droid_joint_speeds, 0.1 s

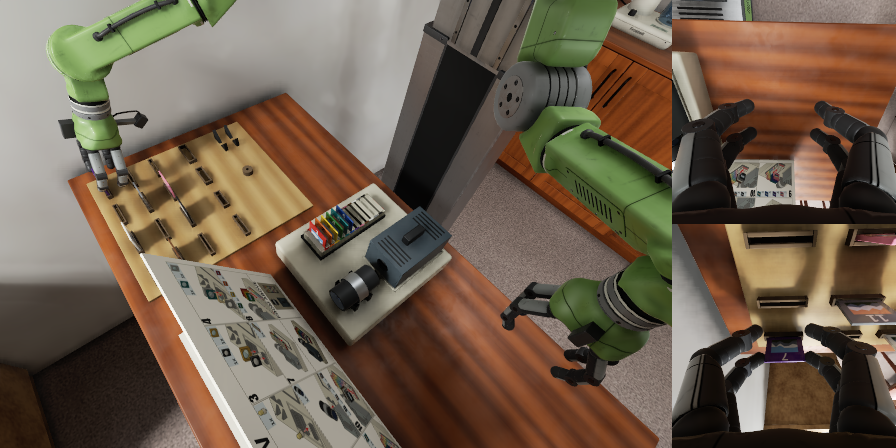R joints 14 32 13 28 23 -66 -89, 655 -323 51, 30 0 -95, -1 100 0, 46, tips 19 -31 146, 18 31 146, -18 33 146, -18 -32 146. L joints 54 -23 34 97 54 -140 -91, 259 443 151, 0 0 -100, 0 100 0, 67, tips 18 41 146, 18 -41 146, -18 -41 146, -18 41 146. Torso joints 807. Base. Camera 600 329 623, -39 -39 -83, -78 62 8

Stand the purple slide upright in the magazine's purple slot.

[0.01, -0.19, 0.19, 0.13, 0.05, -0.16, 0.05, 0.68, 0.000, 0.039, -0.012, 0.000, -0.064, -0.011, 0.000, -0.058, -0.011, 0.000, 0.058, -0.010, 0.00, 0.00, 0.00, 0.00, 0.00, 0.00, 0.00, 0.47, 0.000, 0.000, 0.000, 0.000, 0.000, 0.000, 0.000, 0.000, 0.000, 0.000, 0.000, 0.000, 0.000, 0.000, 0.000, 0.00]
